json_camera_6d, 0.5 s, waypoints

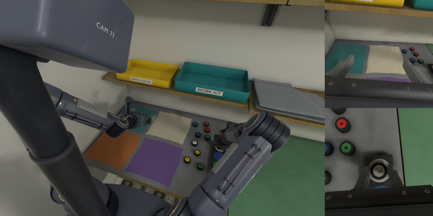R 341 221 985, 13 42 90, 95 21 -24, 37. L -93 28 827, 34 -17 92, 92 24 -30, 110. Base. Camera 819, 1 -78 -62
{"right": {"position": [0.341, 0.221, 0.985], "rotation": [0.293, -0.881, 0.372, 0.947, 0.213, -0.241], "gripper": 0.037}, "left": {"position": [-0.093, 0.028, 0.827], "rotation": [0.176, -0.955, -0.239, 0.923, 0.245, -0.296], "gripper": 0.110}, "base": [0.000, 0.000, 0.000]}

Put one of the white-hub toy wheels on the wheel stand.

{"right": {"position": [0.340, 0.221, 0.986], "rotation": [0.296, -0.883, 0.364, 0.944, 0.214, -0.249], "gripper": 0.054}, "left": {"position": [-0.092, 0.028, 0.827], "rotation": [0.176, -0.955, -0.238, 0.923, 0.244, -0.297], "gripper": 0.110}, "base": [0.000, 0.000, 0.000]}
